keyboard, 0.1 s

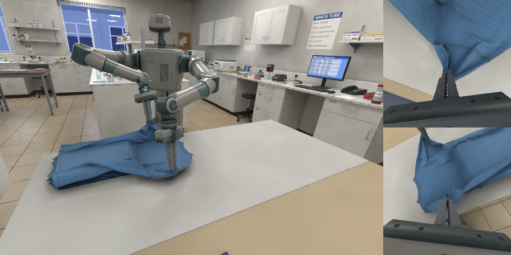R -247 402 1079, 21 87 -45, -96 26 6, 6. L -63 458 664, 10 97 -21, 55 12 83, 3. Base. Camera 555, 1 38 92, 100 -4 0

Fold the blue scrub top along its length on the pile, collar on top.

R> z2 L> d1 f8 s4 k1 l1 z3
